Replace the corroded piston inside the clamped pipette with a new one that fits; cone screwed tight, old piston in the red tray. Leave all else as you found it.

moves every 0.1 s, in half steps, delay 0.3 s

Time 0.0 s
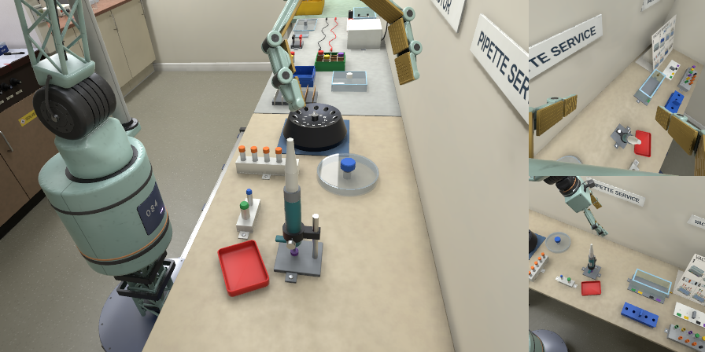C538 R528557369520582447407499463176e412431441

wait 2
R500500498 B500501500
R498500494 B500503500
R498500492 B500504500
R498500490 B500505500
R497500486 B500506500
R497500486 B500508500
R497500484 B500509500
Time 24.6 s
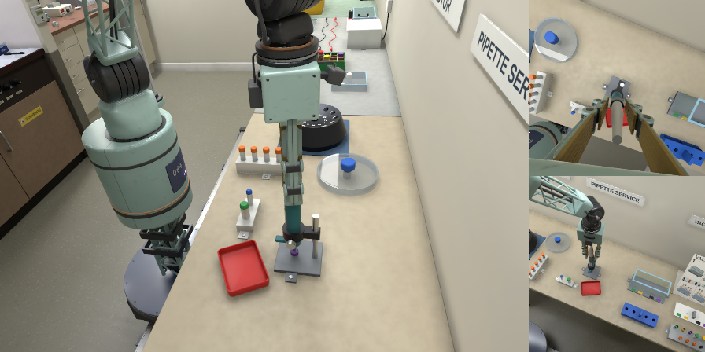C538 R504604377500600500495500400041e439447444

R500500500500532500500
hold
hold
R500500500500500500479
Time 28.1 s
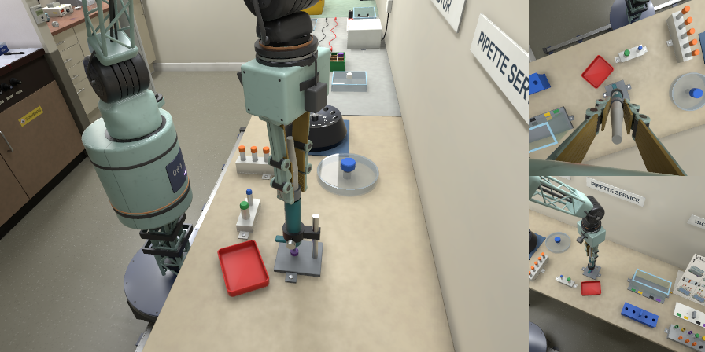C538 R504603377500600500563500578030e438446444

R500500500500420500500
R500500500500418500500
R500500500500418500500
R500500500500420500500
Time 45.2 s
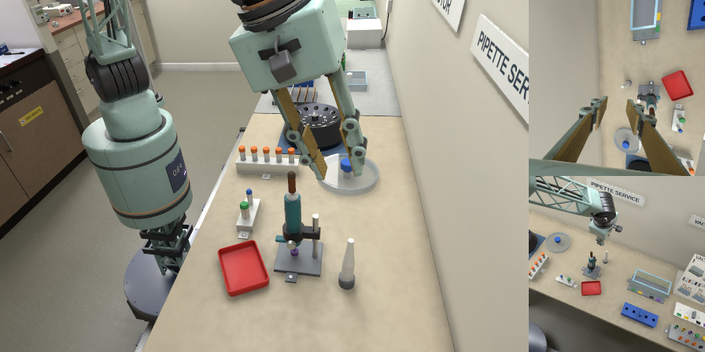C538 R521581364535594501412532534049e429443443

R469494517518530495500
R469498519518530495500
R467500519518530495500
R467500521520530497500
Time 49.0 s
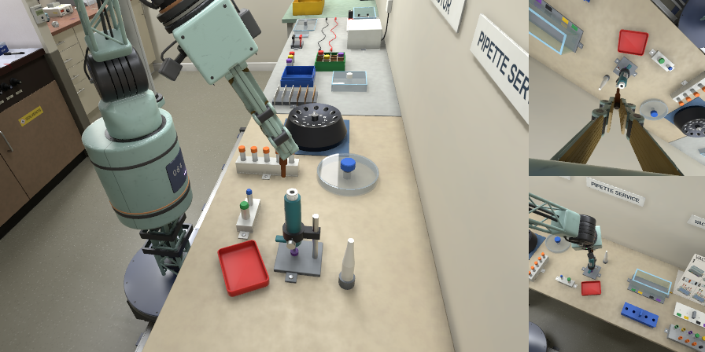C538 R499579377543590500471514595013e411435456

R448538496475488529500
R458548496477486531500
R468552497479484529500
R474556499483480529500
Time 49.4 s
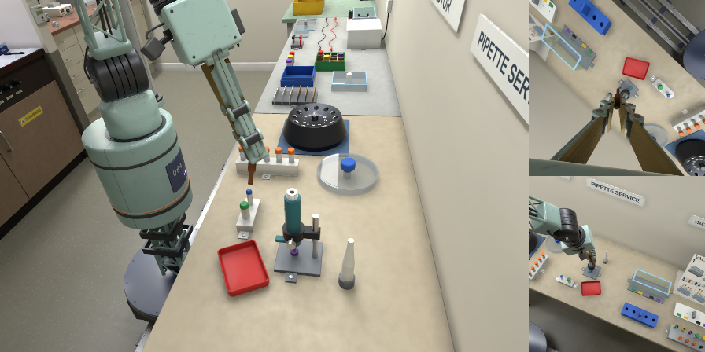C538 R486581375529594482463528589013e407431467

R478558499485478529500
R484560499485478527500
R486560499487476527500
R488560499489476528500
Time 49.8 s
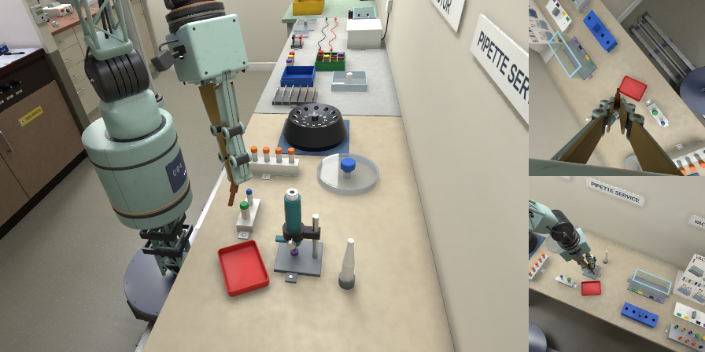C538 R480592375513595472445531578013e411432466

R492560498489476526500
R492560500489476526500
R492562502489474526500
R494564500491472526500
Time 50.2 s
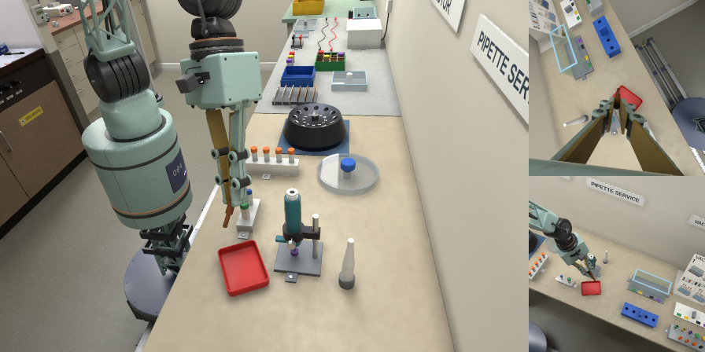C538 R477605374500593464427525564013e421436460

R494568500491472524500
R496572500491472522500
R498574502493474520500
R498572500497478518500
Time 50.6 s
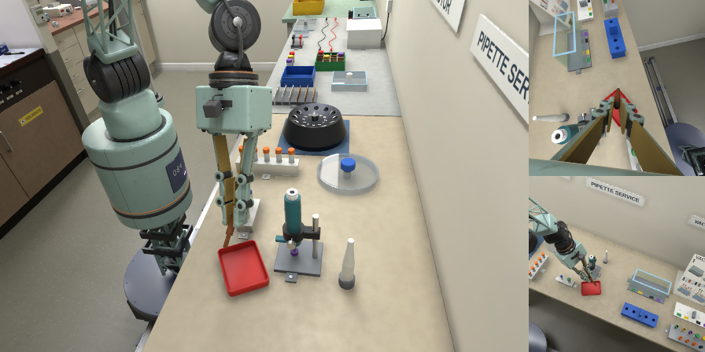C538 R475619374491589456412513546013e435442453

R498558500499484512500
R500540500500490506500
R498522502500494502500
R498510500
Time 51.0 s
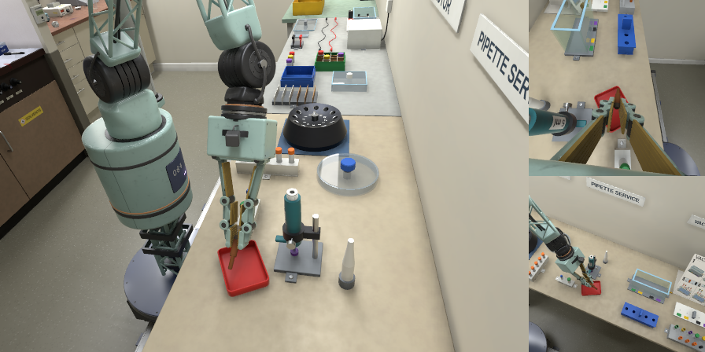C538 R475635374487586451404502529013e450451445

R498502500
hold
hold
hold
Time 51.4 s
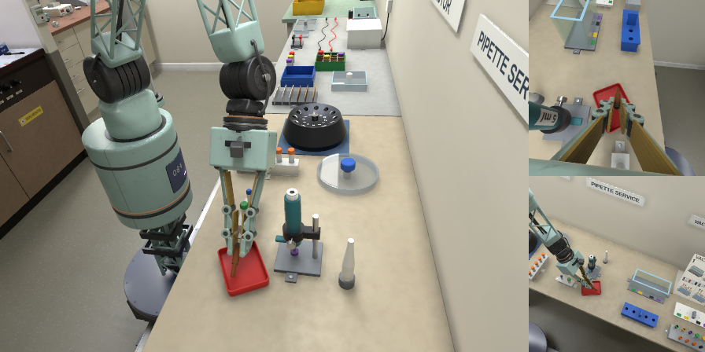C538 R475639374487585450403500525013e455455441

R500518502
R500534502
R502532500
R500518502
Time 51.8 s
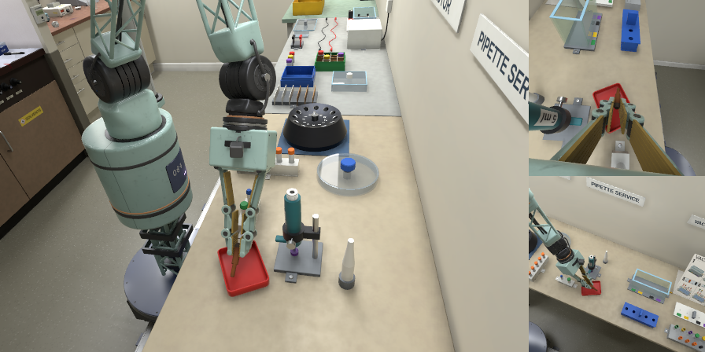C538 R475639374487586450403500525013e455455441

R498508502
R498506500500500500514
R500502500
hold
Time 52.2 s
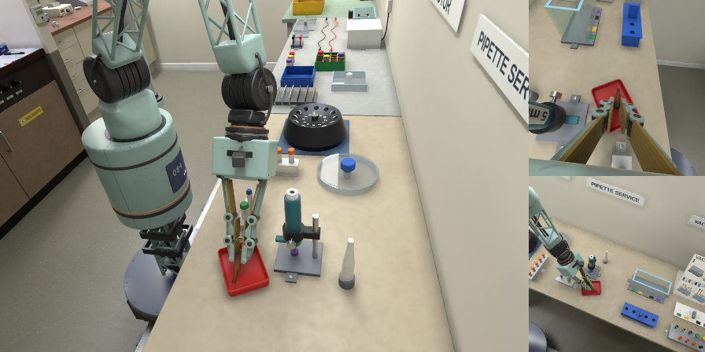C538 R475645375487586450403500525013e460459438

hold
hold
hold
hold
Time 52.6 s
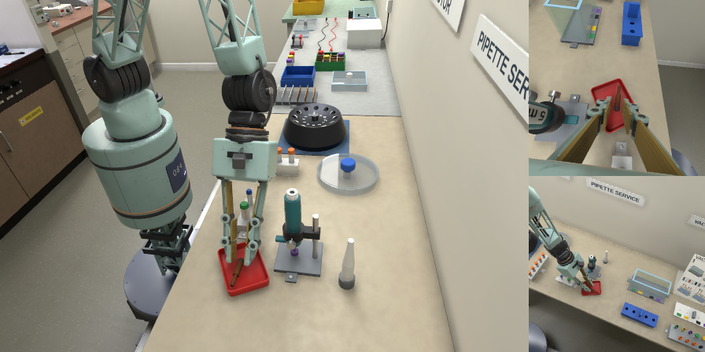C538 R475646374487586450403500525027e460460438

hold
R500466504500502498507
R501434512498502496500
R502424538498502494500
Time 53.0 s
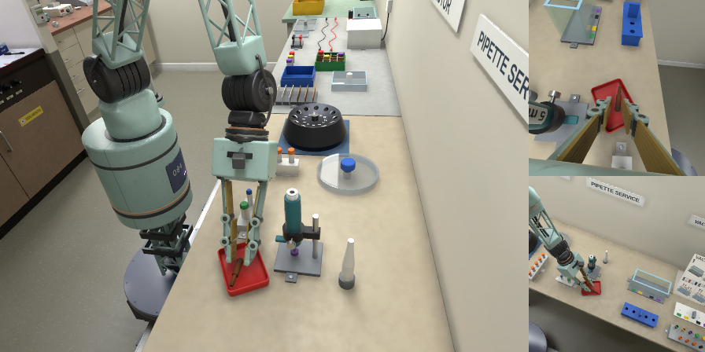C538 R475646374487586450403500525027e460460438

R507440560500502494500
R510456585502504494500
R510470599504504496500
R511484605508502500500
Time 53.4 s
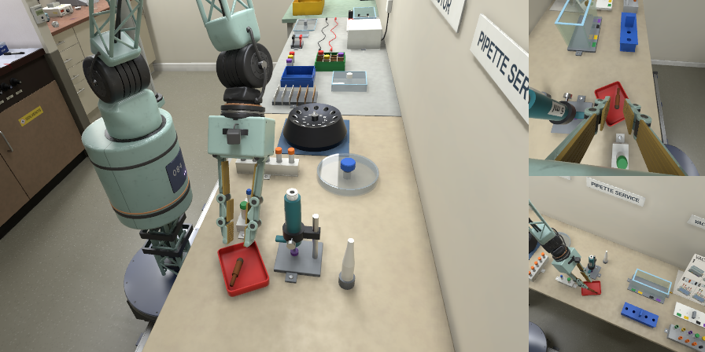C538 R475633380490585449404504526034e452452446

R509490609510502502500
R511496603510500502500
R510502593510498502500
R505514564510498504500
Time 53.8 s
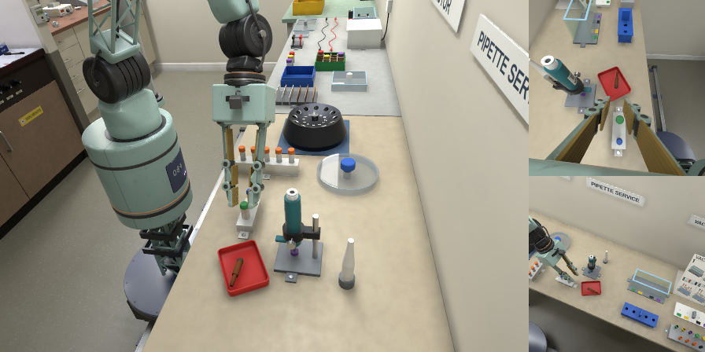C538 R477626401491587451404506528034e447444462

R502524538
R499542512508502504500
R496552496
R498546490
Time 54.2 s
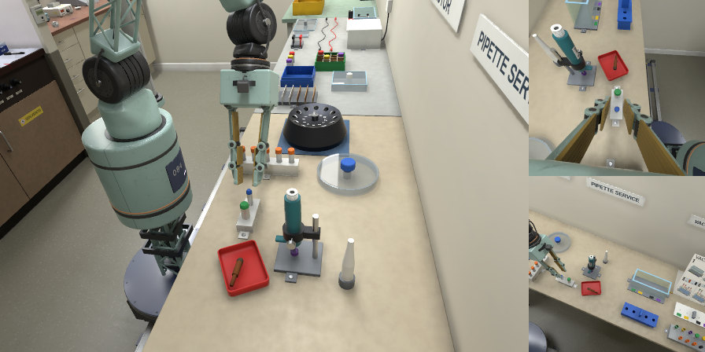C538 R479627418490588454404503527034e448442473

R496530494
R496516498
hold
R500502500
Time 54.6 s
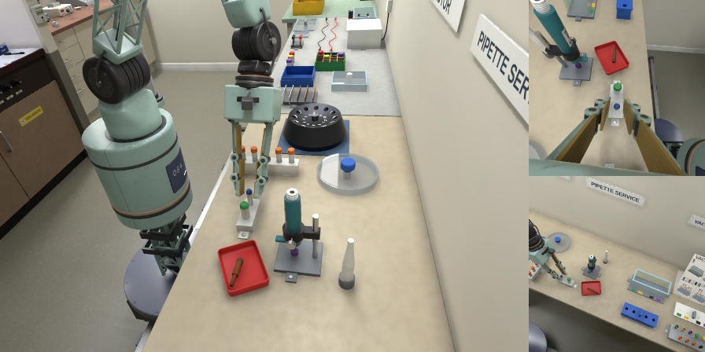C538 R479636417487589457404500528034e457448468

hold
hold
hold
hold
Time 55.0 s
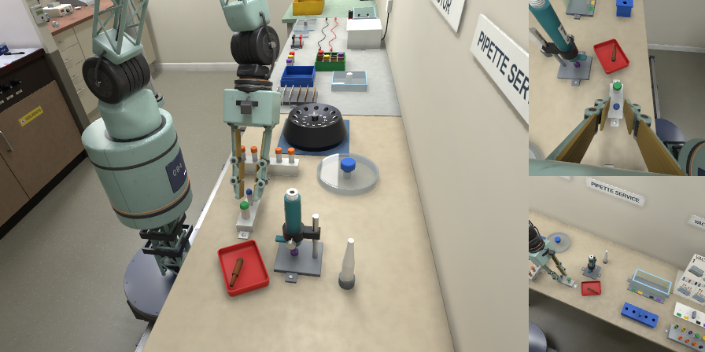C538 R479638417488589457404500528034e459449467

R502498500
R502498500500500500466
hold
hold
hold
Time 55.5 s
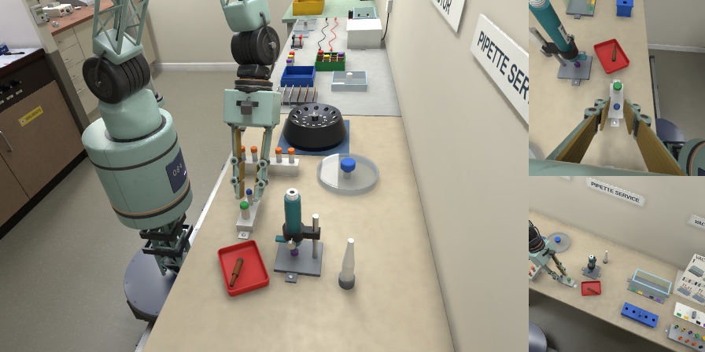C538 R479638417488589457404500528034e459449467

hold
hold
R500494500
R500468500
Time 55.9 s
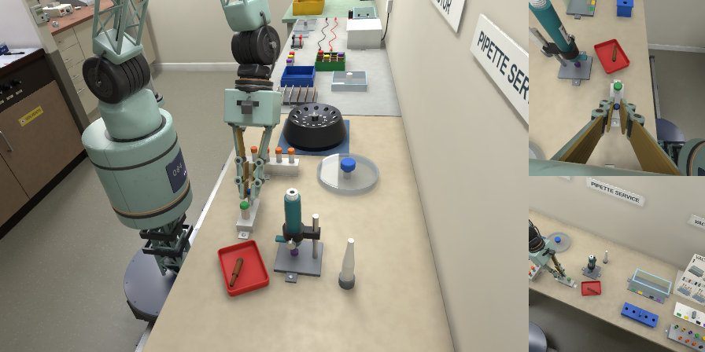C538 R479638417488589457404500528014e459449467

R500436498500498500500
R506414490500492496500
R515406477498488492500
R524406463498484494500
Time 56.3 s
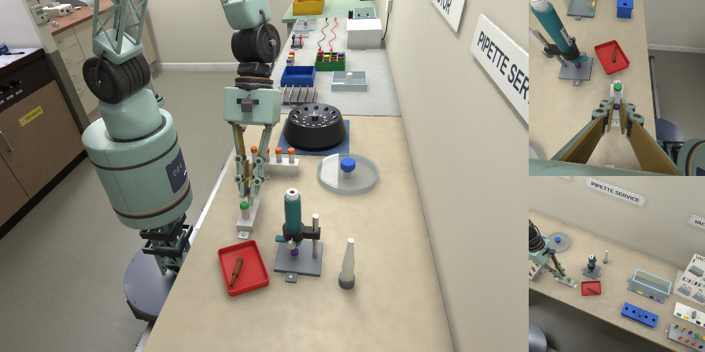C538 R479635417488589457404500528013e456447468

R530412453498480496500
R537418444498476498500
R539422438498474500500
R541426434496472502500
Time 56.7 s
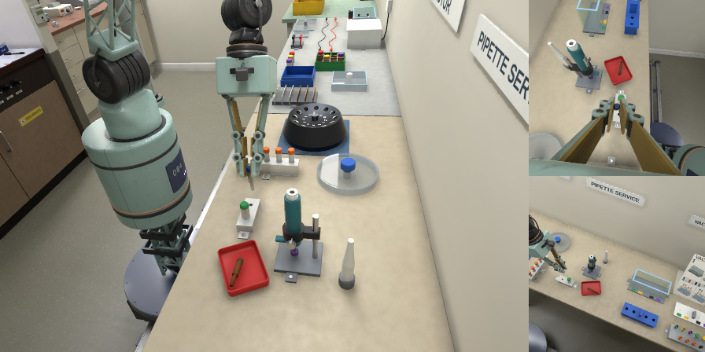C538 R482616413495590456402504519013e435436475

R541430432496472502500
R543432430494474502500
R545436428494474500500
R543450432492478500500
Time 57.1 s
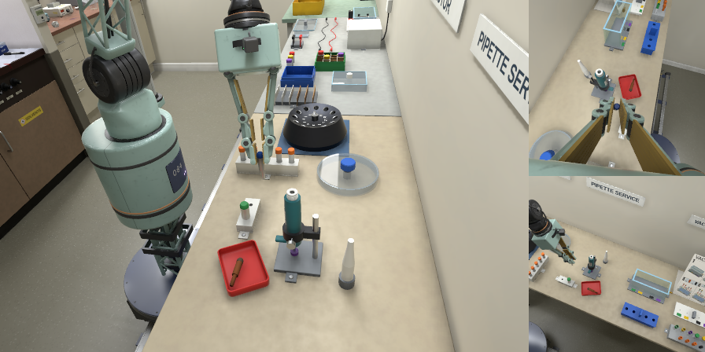C538 R490599400503590457400504500013e422433476

R537464438492484500500
R528492453496488502500
R517514471498492504500
R509526486498496502500
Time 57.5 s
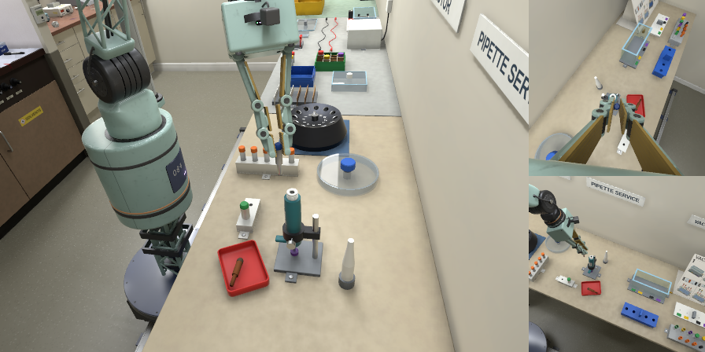C538 R498586387510590457402502483013e419432474

R502524498
R500516500
hold
R498502500
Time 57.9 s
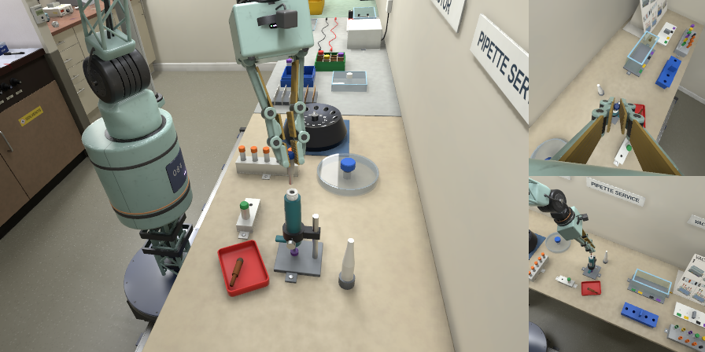C538 R504587378511590457403500475013e423434469

hold
R500502500
hold
hold
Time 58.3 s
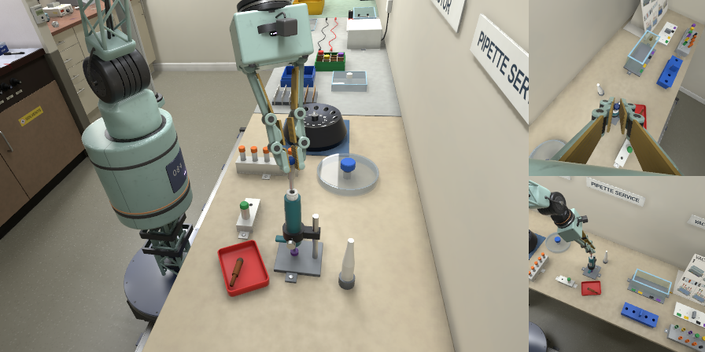C538 R504589378511589456403500475013e424435468

hold
R500504500
R502508500
R502508500
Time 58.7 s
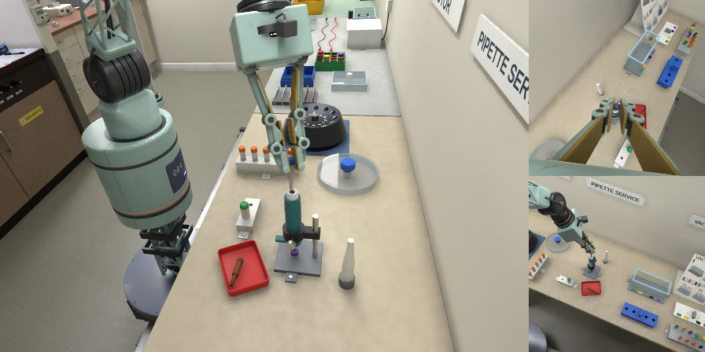C538 R504589378511589456403500475013e424435468

R500508500
R500510500
R500512500
R500514500
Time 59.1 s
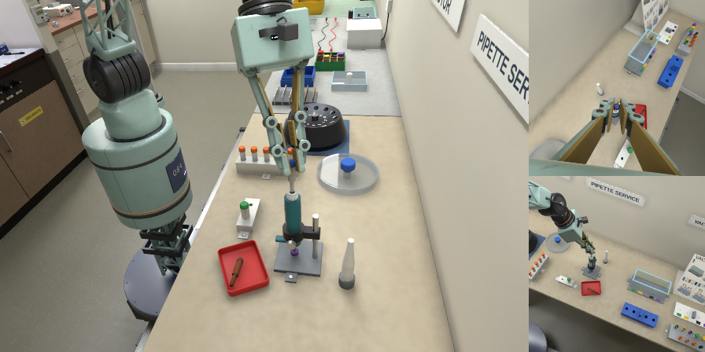C538 R504590378511589456403500475013e425435468

R498518500
R500522500
R500522500
R500522500
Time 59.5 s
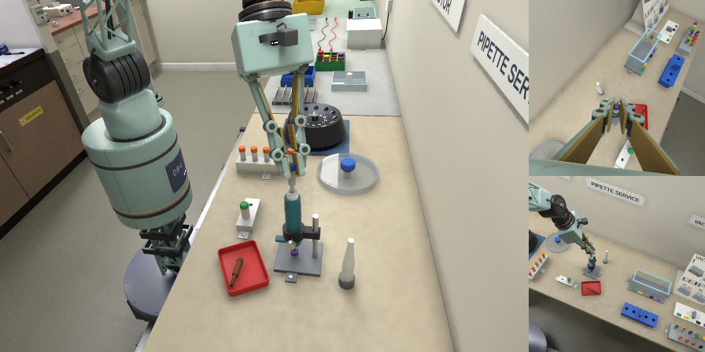C538 R504593378511589456403500475013e427435467

R500522500
R500520500
R500518500
hold
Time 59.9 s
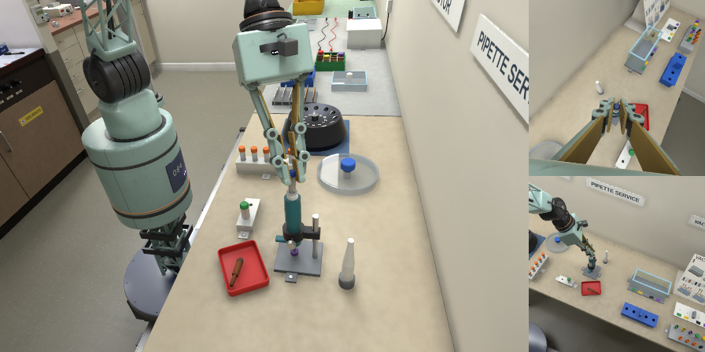C538 R504596378511589456403500475013e429436465

hold
R500508500
R500500500
R500498500
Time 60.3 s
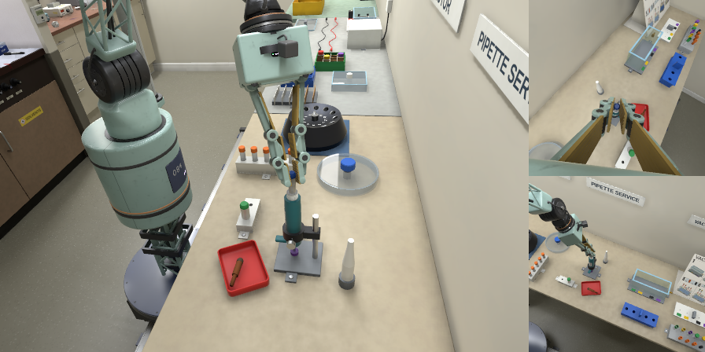C538 R504597378511589456403500475013e429437465

hold
hold
R500498500
R500500500502500500523
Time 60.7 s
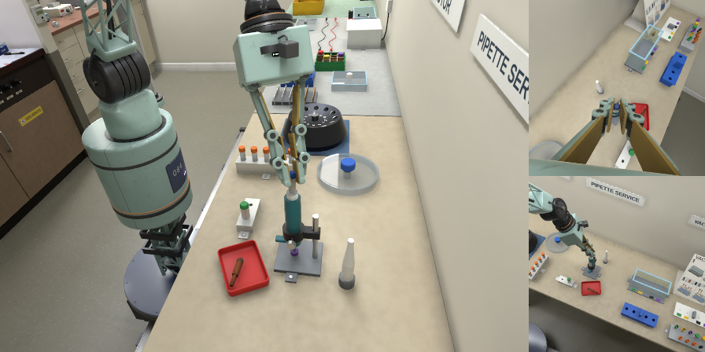C538 R504597378511589457403500475013e429437465

hold
hold
hold
hold
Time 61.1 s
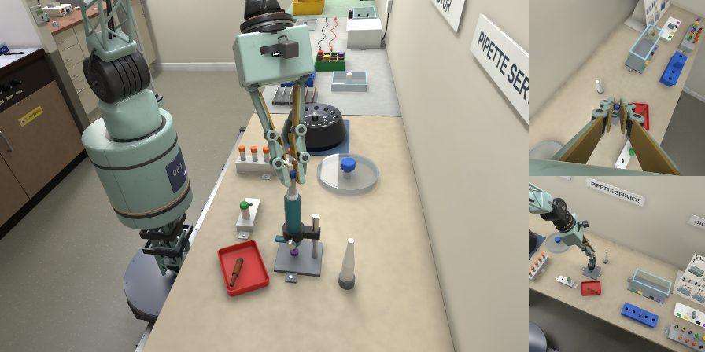C538 R504597378511590457403500475017e429437465

hold
R500494500500500500512
R500464500
R502432498498498500500
R512424491498496500500
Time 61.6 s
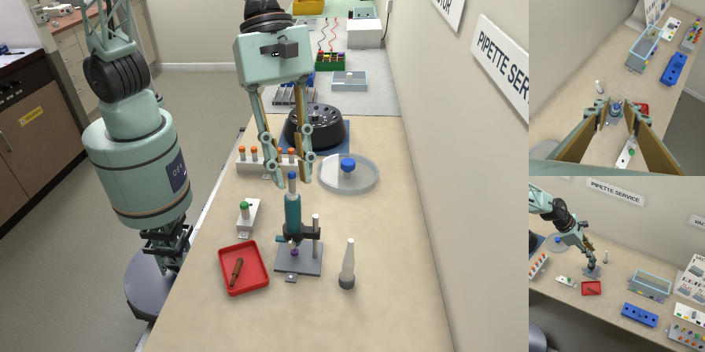C538 R504596378511590457403500475036e429437465

R529440479500494502500
R550470462504492506500
R564494451508488510500
R575524443515484513500
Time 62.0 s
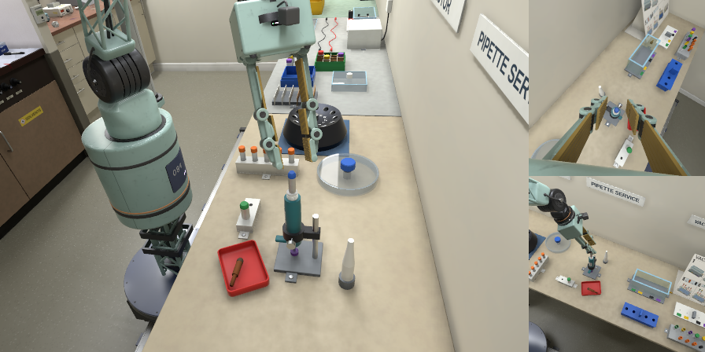C538 R505585377512589456404500473048e423434469

R573544445521482513500
R560562455523480513500
R543574468526480511500
R527582479528482507500
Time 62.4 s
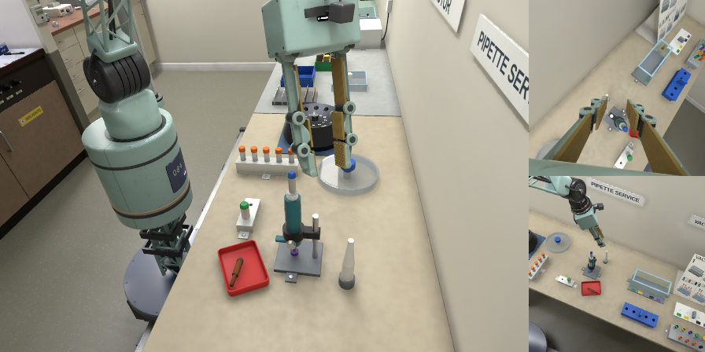C538 R519583366508594466407495463048e433439460

R519584485528484505500
R510580492524486505500
R504568498520490503500
R500548500512494501500
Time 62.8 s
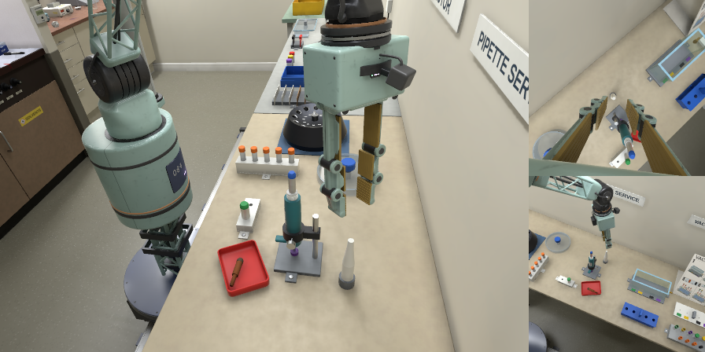C538 R528599360502599487414495450048e450453441

R500530500
R500516502
R498506500
R500502500
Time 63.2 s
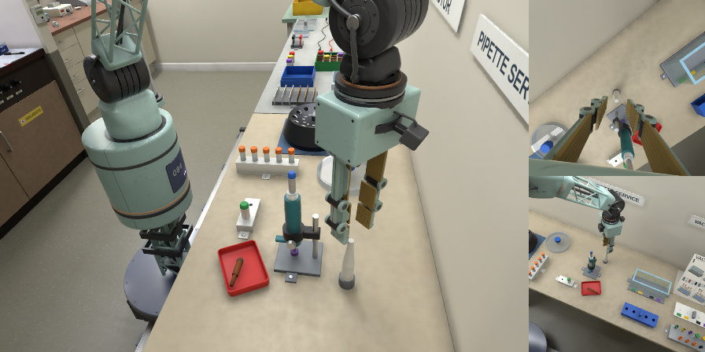C538 R529611359499600500417499444048e458463428

hold
hold
hold
R500532498
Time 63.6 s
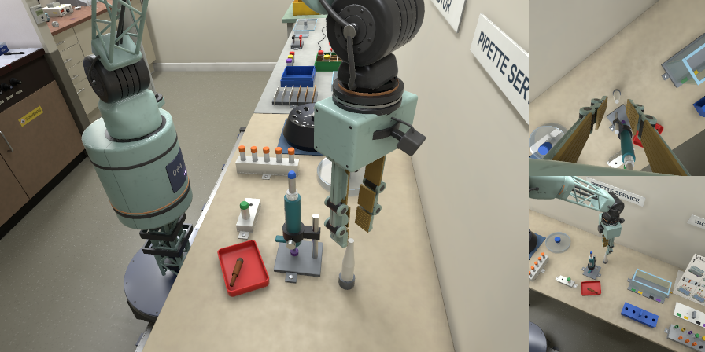C538 R529614359500600500417500444048e458464428

R500566498
R502588498
R500590502
R500586500
R500580500
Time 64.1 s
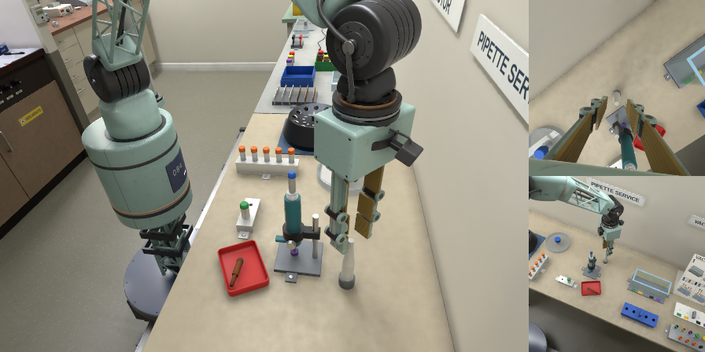C538 R529618359500600500417500444048e460467426

R498566500
R500554500
R500538500
R500522500
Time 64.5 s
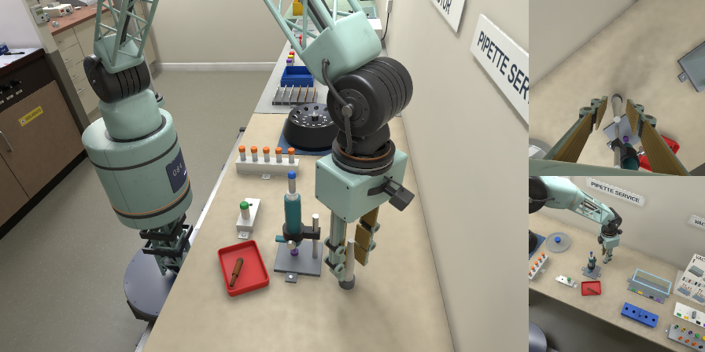C538 R529639359499600500417500444048e467475419

R500510502
R500506500
R500504500
hold
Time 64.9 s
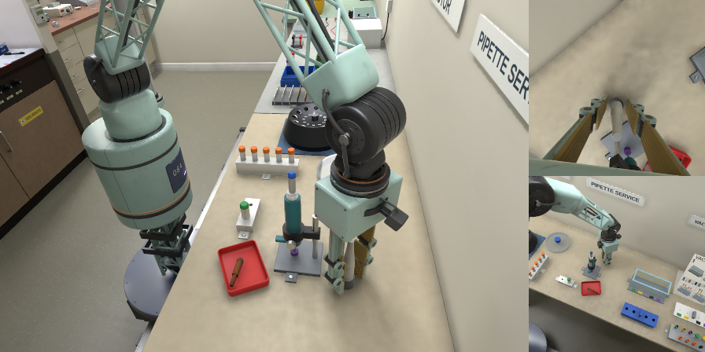C538 R529648359500600500417500444048e470480417

hold
hold
R500500500500500500460
R500500500500500500460
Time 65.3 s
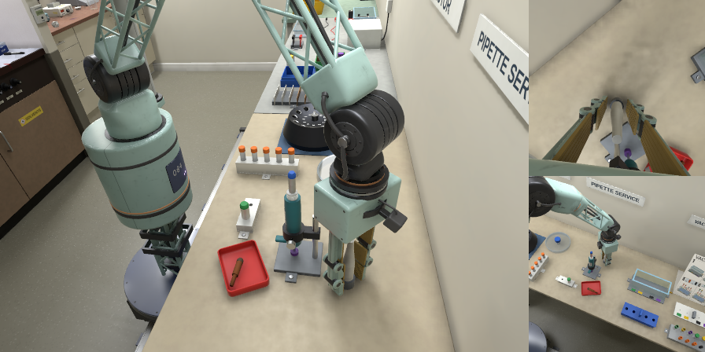C538 R529649359500600500417500444048e470480416

R500500500500500500460
hold
R500500500500500500461
hold
R500494500
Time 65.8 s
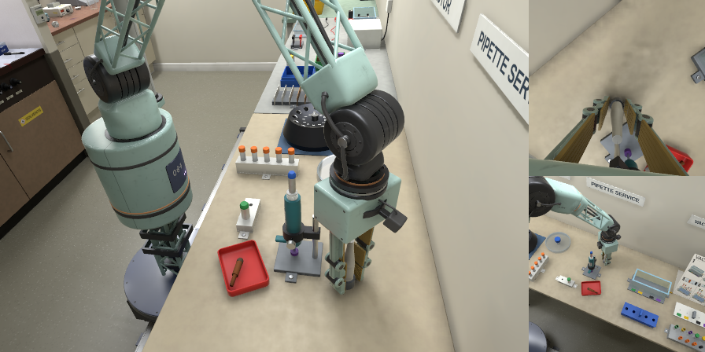C538 R529649359500600500417500444033e470480416

R500462500
R498424500
R496400504
R496396504
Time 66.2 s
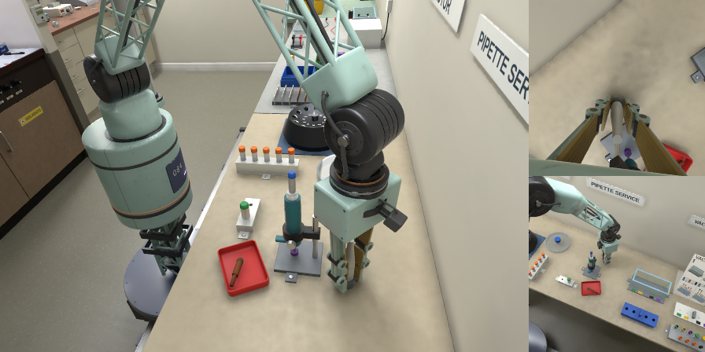C538 R529648359500600500417500444030e470480417

R494394504502502502500
R492392506
R488394509
R481398513
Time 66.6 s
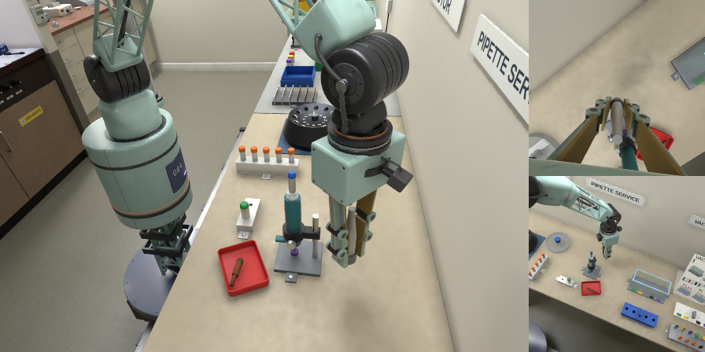C538 R529630360501600499417500444030e463470423

R475398517502502502500
R467402523
R455410530
R444422540
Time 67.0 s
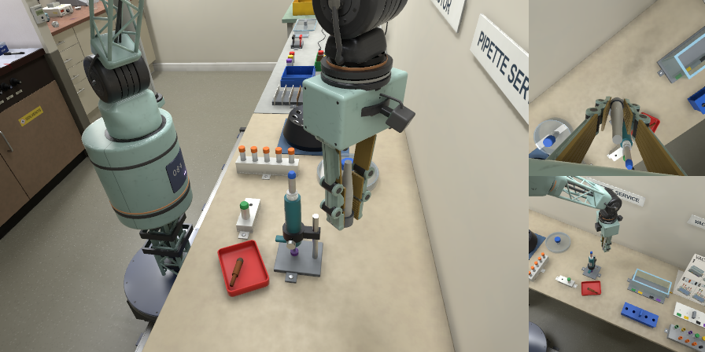C538 R526607362501600499417500445030e454459432

R434440545504502502500
R432458547
R444486538
R461510528
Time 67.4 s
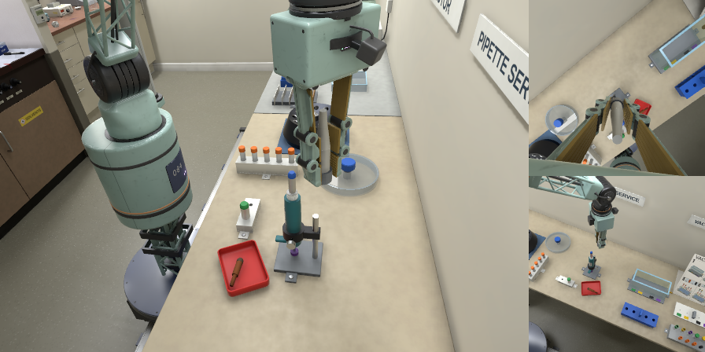C538 R515585369501600499416500445030e441448443

R479526515
R492524506
R500516500
R500508500
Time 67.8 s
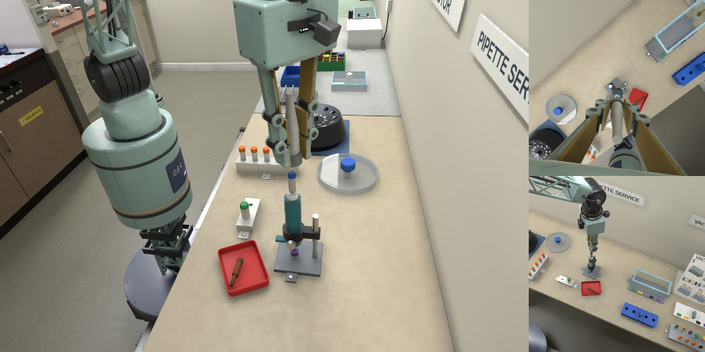C538 R504584377501600500416500446030e431441451

R500502500
hold
hold
hold
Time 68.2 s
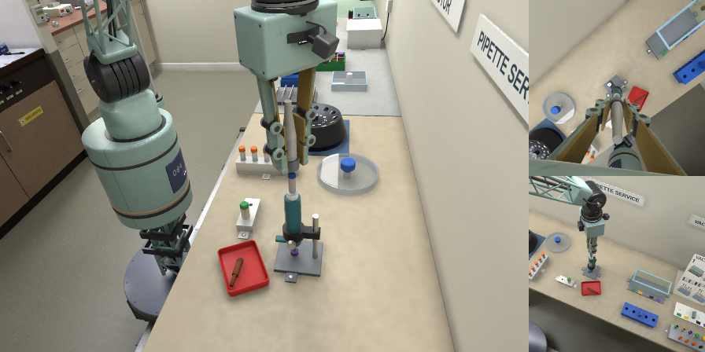C538 R504586377500600500416500446030e433442450

R500508500
R502514500
R502518500
R500520500
R500528500
